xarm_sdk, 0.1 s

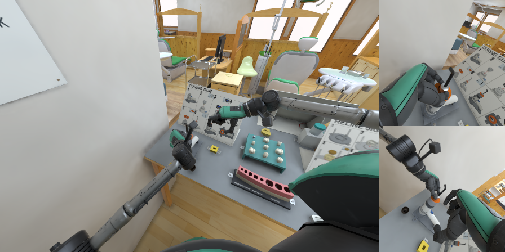R 427 -288 238, 17 25 -95, 52 80 30, 37, tips 15 11 114, 15 83 114, 7 44 74, -10 40 66, -21 39 60. L 500 -167 180, 50 -66 -57, -80 -60 -1, 10, tips 16 -30 125, 15 -65 126, 7 -45 62, -11 -44 55, -22 -42 51. Base. Head -20 40. Camera 86 -29 610, 71 -26 -65, -34 -94 0
right.set_servo_cartesian([426.6, -287.7, 237.8, 162.5, 0.1, 146.8])
right.set_gripper_position(330)
right.move_thumb(15.3, 10.9, 113.5)
right.move_index(14.8, 82.7, 114.2)
right.move_middle(6.6, 43.7, 73.7)
right.move_ring(-9.8, 40.3, 66.2)
right.move_little(-21.1, 39.0, 59.6)
left.set_servo_cartesian([500.2, -167.4, 180.1, -178.7, -55.5, -54.2])
left.set_gripper_position(86)
left.move_thumb(16.4, -30.4, 124.6)
left.move_index(14.9, -64.8, 125.5)
left.move_middle(6.7, -45.5, 62.1)
left.move_ring(-10.5, -43.8, 55.3)
left.move_little(-22.1, -41.9, 50.5)
base.move(0.0, 0.0, 0.0)
head.move(-20.0, 40.0)

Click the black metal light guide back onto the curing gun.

right.set_servo_cartesian([426.6, -287.7, 237.7, 162.5, 0.1, 146.8])
right.move_thumb(15.5, 10.5, 113.3)
right.move_index(15.5, 82.6, 114.3)
right.move_middle(6.6, 43.6, 73.2)
right.move_ring(-9.9, 40.5, 66.0)
right.move_little(-20.8, 38.9, 59.6)
left.set_servo_cartesian([500.2, -167.4, 179.9, -178.7, -55.5, -54.2])
left.set_gripper_position(95)
left.move_thumb(16.6, -29.9, 124.4)
left.move_index(15.1, -65.0, 125.0)
left.move_middle(6.7, -45.5, 61.0)
left.move_ring(-10.8, -43.9, 54.9)
left.move_little(-22.0, -42.8, 49.5)
base.move(0.1, 0.0, 0.0)
